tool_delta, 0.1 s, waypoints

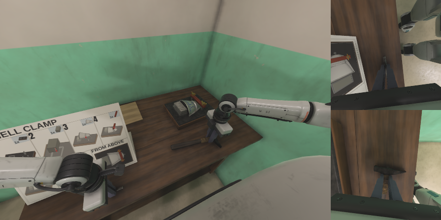R 246 543 332, 0 100 0, 26 0 -97, 16. L -215 544 90, 0 100 0, 38 0 -92, 7. Base. Head -22 44. Camera 558, 0 70 72, 100 0 0

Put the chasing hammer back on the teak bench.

R500500500500500500484 L500500500500500501493 B500500500 E499500
